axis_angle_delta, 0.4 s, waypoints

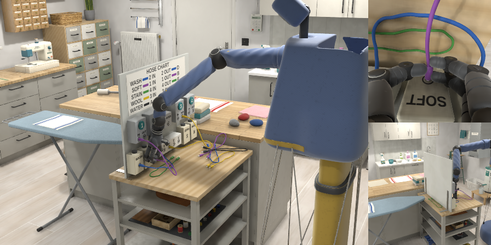R 906 -22 76, 20 0 -98, -3 100 0, 4, tips 0 -16 158, 15 8 161, -15 13 160. Base. Camera -515 1993 1134, 49 -81 -32, -86 -51 -2

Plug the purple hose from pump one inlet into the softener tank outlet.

position: 0.3 0.0 0.0; rotation: 0.29 0.84 0.46 0.4; gripper: 0.0; thumb: 0.0 1.0 -0.5; index: 0.0 -1.0 -0.6; middle: 0.0 -0.9 -0.4
base: 0.0 0.0 0.0
